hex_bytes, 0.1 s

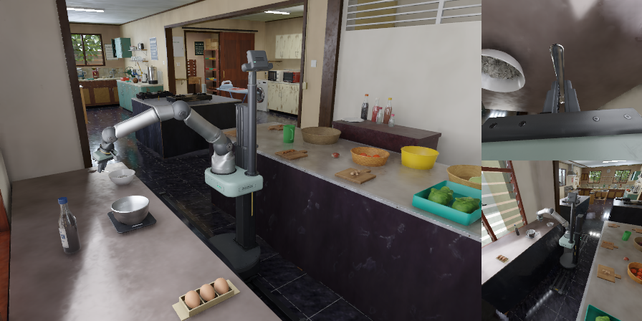R -731 561 1532, -42 88 21, -48 -1 -88, 7. Base. Camera 712, 0 32 95, 100 0 0

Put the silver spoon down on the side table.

70B7FD8C982D7B3823FF0800800800
